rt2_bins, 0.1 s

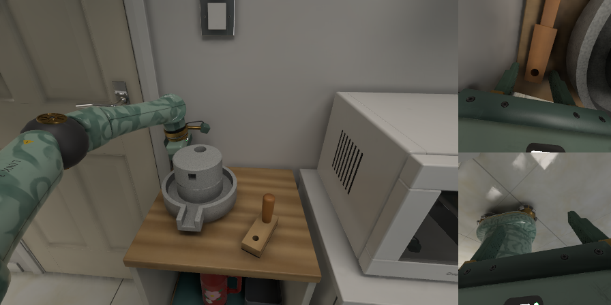R 422 -288 606, -22 0 -97, 0 -100 0, 110. L 662 492 818, 17 -3 -99, -87 -47 -13, 53. Base. Head 32 30. Camera 220 48 1231, 73 46 -51, 53 -85 0

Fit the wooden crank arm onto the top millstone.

0 128 128 128 128 128 128 0 128 128 128 128 128 130 224 128 128 128 128 128
